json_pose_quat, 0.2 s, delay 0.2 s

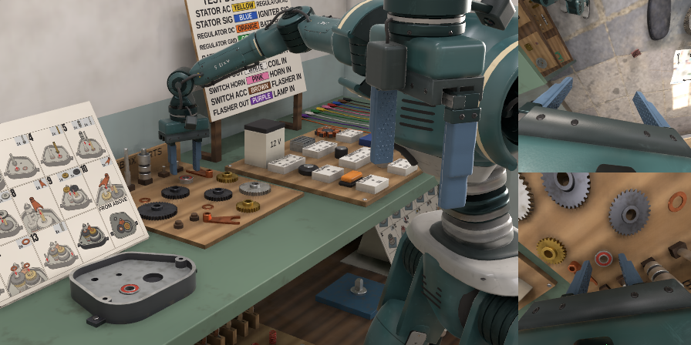R 306 -677 48, 0 0 -100, 98 20 1, 49. L 363 447 417, 0 0 -100, 0 100 0, 110. Base. Camera 696 994 635, -31 -89 -33, -95 33 0
{"right": {"position": [0.306, -0.677, 0.048], "rotation": [0.000, 0.634, 0.773, 0.003], "gripper": 0.049}, "left": {"position": [0.363, 0.447, 0.417], "rotation": [0.000, 0.000, 1.000, 0.000], "gripper": 0.110}, "base": [0.000, 0.000, 0.000]}

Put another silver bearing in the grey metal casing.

{"right": {"position": [0.305, -0.679, 0.042], "rotation": [0.001, 0.634, 0.773, 0.003]}}
